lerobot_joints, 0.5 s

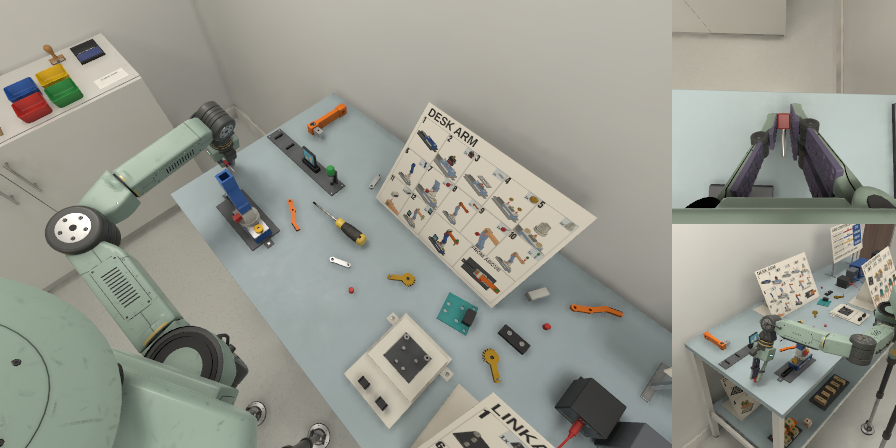R joints -68 108 91 91 97 85 -83, 787 282 48, 22 36 -91, 85 -52 0, 15. Torso joints 591. Base. Camera 248 -274 795, 47 18 -86, 28 -96 -5
{"j1.pos": -67.8, "j2.pos": 107.5, "j3.pos": 90.8, "j4.pos": 91.2, "j5.pos": 97.0, "j6.pos": 85.4, "j7.pos": -83.0, "grip.pos": 13, "t1.pos": 590.9, "forward.pos": 0.0, "left.pos": 0.0, "turn_left.pos": 0.0}

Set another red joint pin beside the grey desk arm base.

{"j1.pos": -67.9, "j2.pos": 106.7, "j3.pos": 91.8, "j4.pos": 91.9, "j5.pos": 98.1, "j6.pos": 84.5, "j7.pos": -83.9, "grip.pos": 0, "t1.pos": 590.9, "forward.pos": 0.0, "left.pos": 0.0, "turn_left.pos": 0.0}
